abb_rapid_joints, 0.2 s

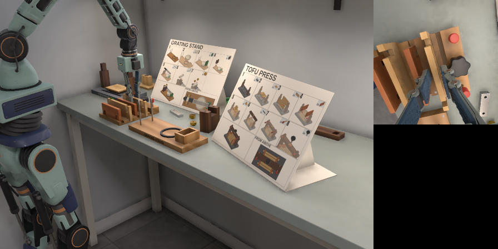R joints 31 38 16 112 -18 33 -80, 462 -138 74, 0 0 -100, 98 -21 0, 23. Torso joints 452. Base. Camera -751 -1356 612, 74 57 -37, 59 -80 -5
MoveAbsJ [31.0,37.8,16.3,111.9,-18.5,32.7,-80.3], vmax, fine, tool0;
g_MoveTo 23.1;
Set_torso [452.1];
Set_base [0.0,0.0,0.0];

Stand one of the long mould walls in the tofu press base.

MoveAbsJ [31.0,37.8,16.3,111.9,-18.4,32.8,-80.3], vmax, fine, tool0;
g_MoveTo 1.6;
